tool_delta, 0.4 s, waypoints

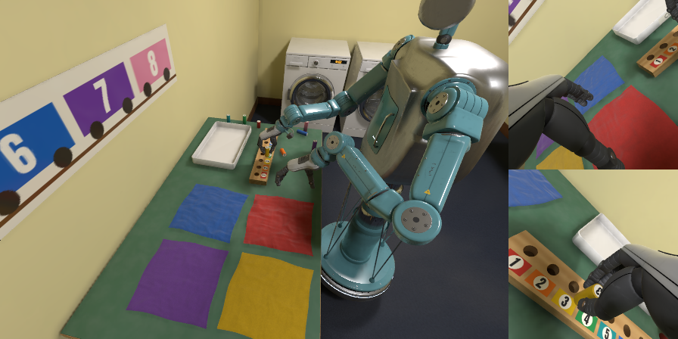R 66 734 972, 1 100 0, -98 1 20, 15, tips 15 30 124, 21 60 125, 4 60 126. L 151 625 639, 0 100 0, 98 0 -20, 96, tips 15 12 123, 21 -106 124, 4 -106 125. Base. Camera 818, 0 66 75, 100 -1 0

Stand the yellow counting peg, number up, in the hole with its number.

R512526511499500500486t501506498i500497499m500496498 L500500499 B500500500
